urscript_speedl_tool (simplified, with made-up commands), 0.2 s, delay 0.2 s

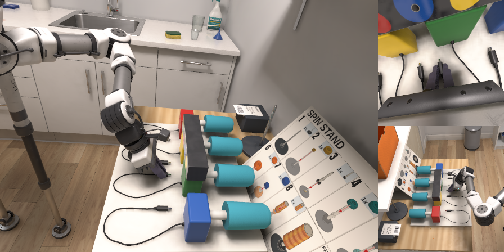R -16 519 493, 53 85 4, 7 0 -100, 11. Camera 553, 7 57 82, 99 -13 0

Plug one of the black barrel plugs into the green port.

speedl(in_tool([0.028, -0.008, -0.054, 0.00, 0.00, 0.00]), a=5)
rq_move(255)
